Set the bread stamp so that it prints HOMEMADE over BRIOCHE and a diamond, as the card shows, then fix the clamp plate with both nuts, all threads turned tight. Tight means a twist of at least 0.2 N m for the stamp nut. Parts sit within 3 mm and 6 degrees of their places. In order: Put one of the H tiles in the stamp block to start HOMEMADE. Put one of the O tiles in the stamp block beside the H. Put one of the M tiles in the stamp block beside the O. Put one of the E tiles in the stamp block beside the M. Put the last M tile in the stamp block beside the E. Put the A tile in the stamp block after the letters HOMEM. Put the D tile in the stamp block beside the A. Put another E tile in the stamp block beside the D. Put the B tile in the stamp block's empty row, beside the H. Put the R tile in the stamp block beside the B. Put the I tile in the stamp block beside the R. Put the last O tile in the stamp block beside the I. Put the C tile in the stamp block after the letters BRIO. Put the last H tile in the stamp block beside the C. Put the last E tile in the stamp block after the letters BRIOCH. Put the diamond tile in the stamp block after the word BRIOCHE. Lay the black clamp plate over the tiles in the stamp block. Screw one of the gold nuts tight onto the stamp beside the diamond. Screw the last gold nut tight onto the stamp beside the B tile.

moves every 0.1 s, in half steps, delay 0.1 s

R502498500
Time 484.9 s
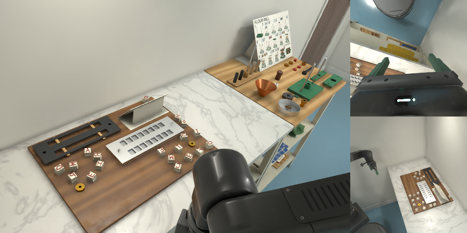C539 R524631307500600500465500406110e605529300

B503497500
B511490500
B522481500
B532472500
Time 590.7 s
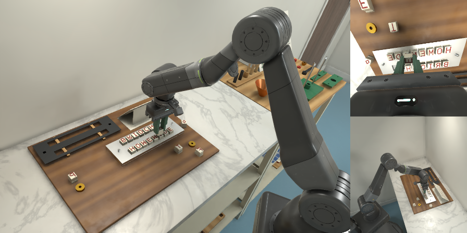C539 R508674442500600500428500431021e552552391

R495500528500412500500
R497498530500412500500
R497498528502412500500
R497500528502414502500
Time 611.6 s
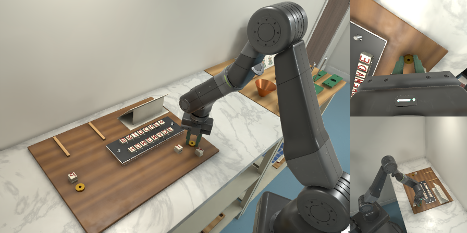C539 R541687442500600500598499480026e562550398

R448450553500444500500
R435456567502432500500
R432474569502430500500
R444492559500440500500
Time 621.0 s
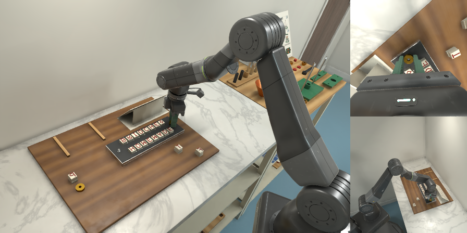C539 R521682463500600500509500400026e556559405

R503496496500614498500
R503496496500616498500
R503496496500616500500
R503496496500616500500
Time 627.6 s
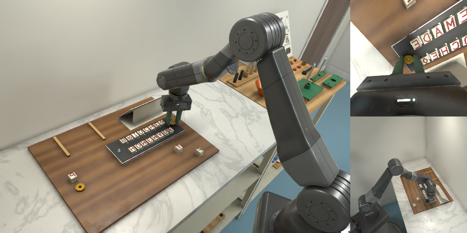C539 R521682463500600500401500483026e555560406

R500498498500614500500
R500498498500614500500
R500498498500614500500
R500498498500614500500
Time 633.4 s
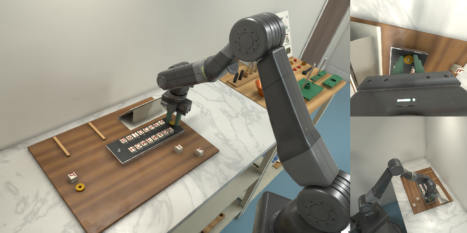C539 R521682463500600500580500440026e556559405

R501498496500606500500
R501498496500608500500
R501498496500608500500
R501498496500608500500
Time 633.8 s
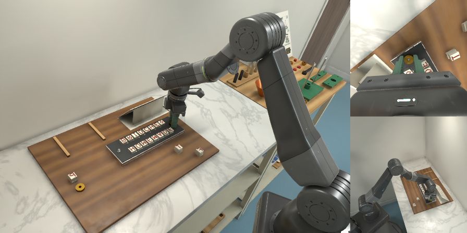C539 R521682463499600500513500401026e556559405

R501498496500608500500
R500498498498608500500
R500498498498606500500
R500498498500606500500
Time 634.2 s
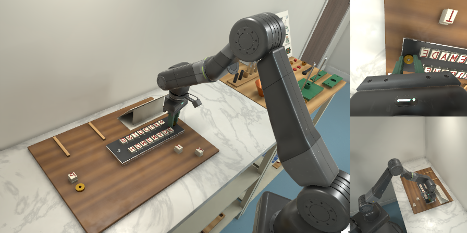C539 R521683463500600500438500422026e556559405

R498498498500608500500
R500498498500604500500
R500498498500586500500
R500498498500566500500
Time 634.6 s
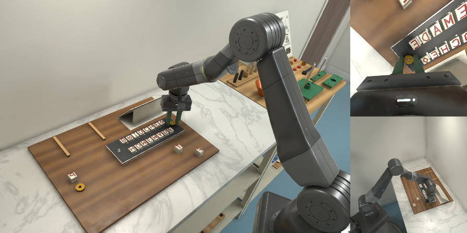C539 R521683463500600500401500487026e555560405

R500498498500550500500
R500498498500540500500
R500498498500536500500
R500498498500536500500
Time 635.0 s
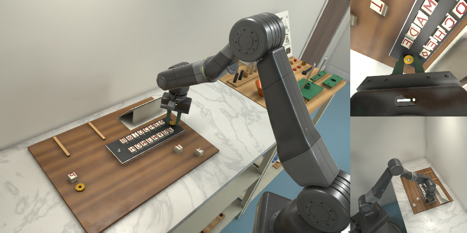C539 R521683463500600500403500523026e555560405

R500498498500538500500
R500498498500538500500
R500498498500538500500
R500498498500538500500
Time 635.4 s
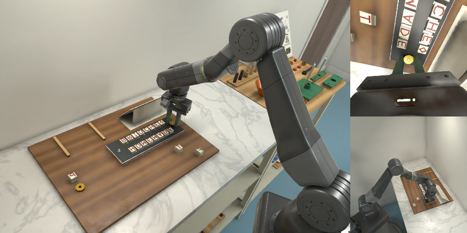C539 R521683463500600500413500549026e555560406

R500498498500538500500
R500498498500536500500
R500498498500536500500
R500498498502536500500
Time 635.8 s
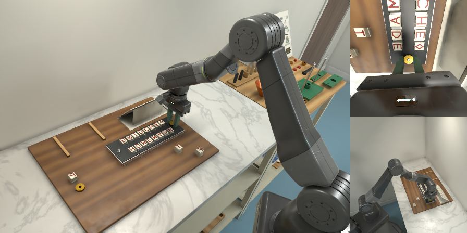C539 R521683463500600499429500570024e555560406

R500498498502524500500
hold
R500498498500504500500
hold
R500498498500506500500
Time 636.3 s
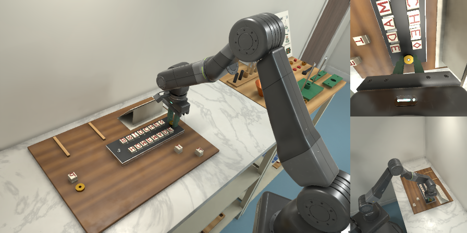C539 R521683463500600500438500579024e555560405

R500498498500520500500
R500498498500536500500
R500498498500544500500
R502498498500544500500
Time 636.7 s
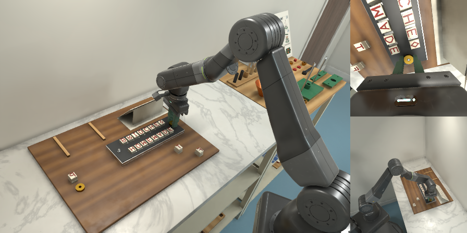C539 R521683463500600500452500588025e555560405

R502498498500528500500
R502498498500512500500
hold
hold
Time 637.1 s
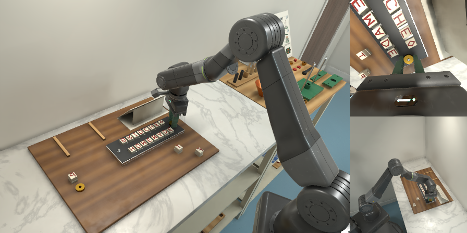C539 R521683463500600500466500594026e555560406

R500498498500502500510
R500498498500502500505
hold
hold
hold
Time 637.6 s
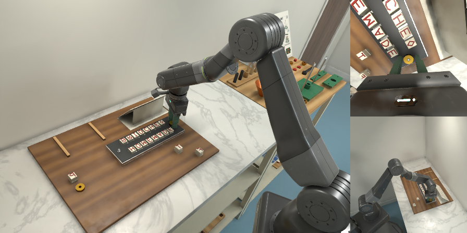C539 R521683463500600500467500594036e555560406

hold
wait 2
R501496496
R501490496
R490478486502488500500
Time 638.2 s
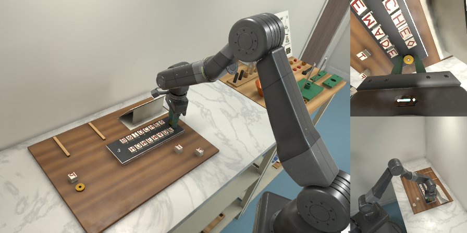C539 R521682463500600499467501594031e555560406

R475464469502472500500
R457462447500452500508
R440472426500432500500
R428484414500420500500
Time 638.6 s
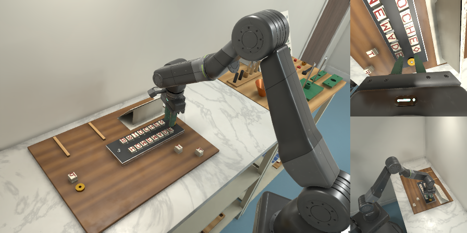C539 R516677457500600500449500586031e555556400

R423494409500416500500
R423498411500414500500
R425498411498414500500
R425498409498414502500
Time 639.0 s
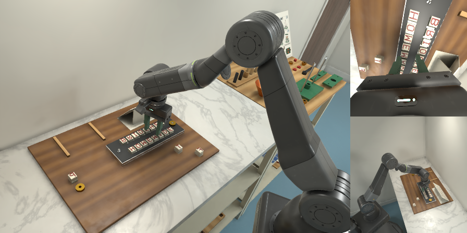C539 R500675438500600501408500540039e548555388

R423500409500414502500
R423498411500414502500
R425498411500416500500
R425498411500416500500
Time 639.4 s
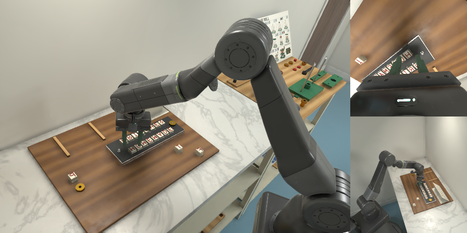C539 R483675419500600500403500476039e540556378

R425500411498414500500
R425502411498414502500
R425504411500414502500
R428512414500418500500
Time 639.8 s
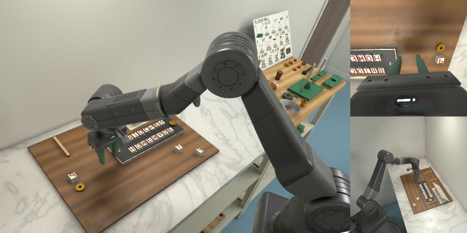C539 R466675400500600500436500423039e533561367

R433522421500424500500
R448524440500442502500
R470516464500464502500
R489506484498484502500
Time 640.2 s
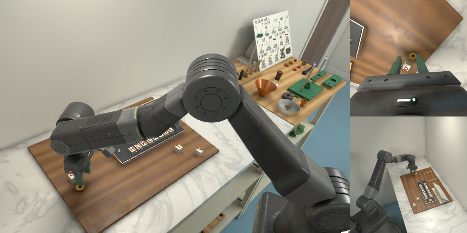C539 R451679383500600500486501401039e525569358

R497500495
R502500500500500500500
hold
R502498500
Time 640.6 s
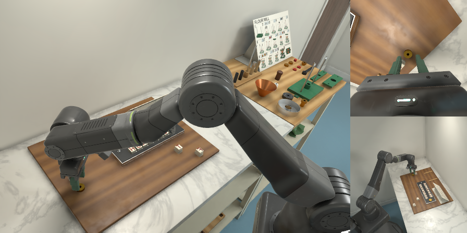C539 R449680381500600500493500400039e523571357

R502502502
R504510503
R504518501
R502524500
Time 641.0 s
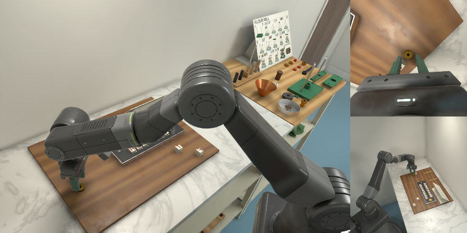C539 R450681381500600500493500400039e523571358

R502526500
R502522500
R502516500500498500461
hold
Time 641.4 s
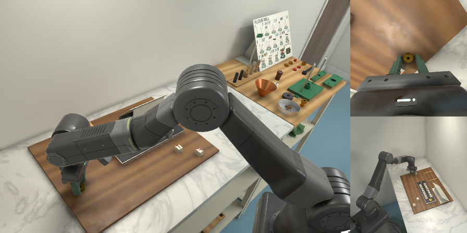C539 R450687381500600500493500400039e521574358

hold
hold
hold
hold
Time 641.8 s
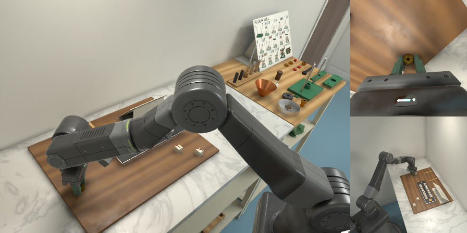C539 R450688381500600500494500400025e521575358

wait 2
R504494503500498500500
R505486505500492500500
R512472514500474502500
R518454526500450502500
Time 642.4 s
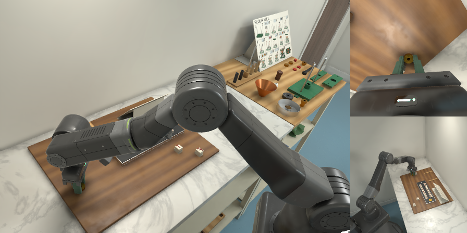C539 R450687382500600500496500400025e521574358

R524448537500432500500
R529460542500420500500
R531478544500416500500
R529490544500414500500
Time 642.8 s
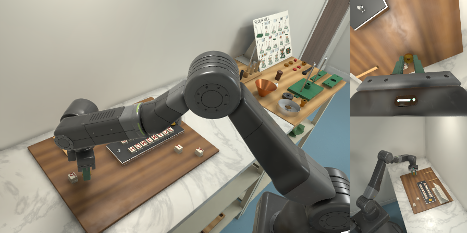C539 R454678389500600500542500409025e526567362

R529496544500414500500
R529498544500414500500
R531498544502414500500
R531498544502414500500
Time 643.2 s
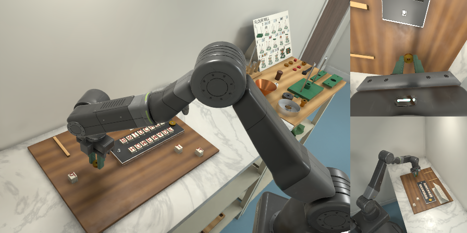C539 R460677398500600499588500453025e529565367

R529498544500414500500
R529498542500414500500
R531500542500414500500
R531500544500414500500
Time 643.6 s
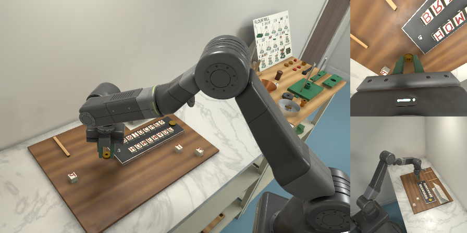C539 R466677408500600500599500515025e532563372

R527504542500418500500
R526508537500424500500
R521508528500440500500
R513504519500464500500
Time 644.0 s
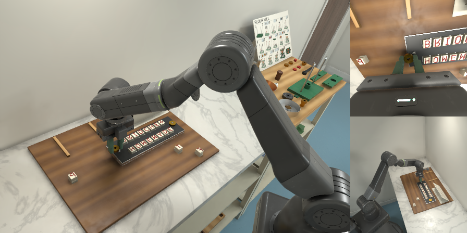C539 R472678417500600500572500569025e534563377

R507500507502484500500
R504500501502494500500
hold
R500498500
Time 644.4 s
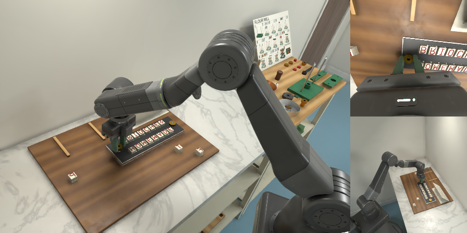C539 R474679419500600500559499581025e534563378

hold
R502500498
R502504498498500502500
R502506498
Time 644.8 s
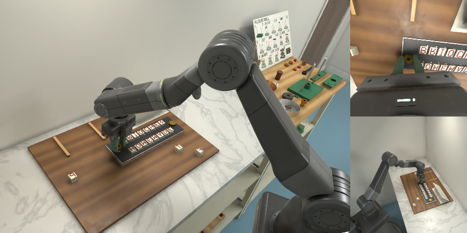C539 R474679420500600500559499581025e534563379

R502508500
R502508498
R502508498
hold
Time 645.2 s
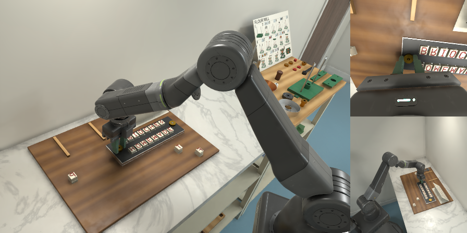C539 R474681419500600499559501581025e534564379

R500500500
hold
hold
R500500498500524500500
R500500498500554500500
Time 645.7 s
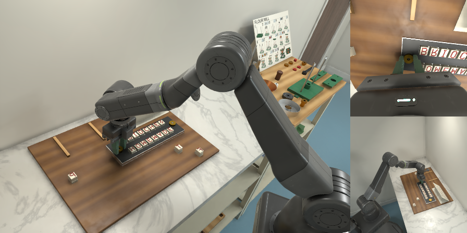C539 R474682420500600500559500581025e533564379

R500500498500582500500
R500500498500604500500
R500500498500614500500
R498500500500614500500
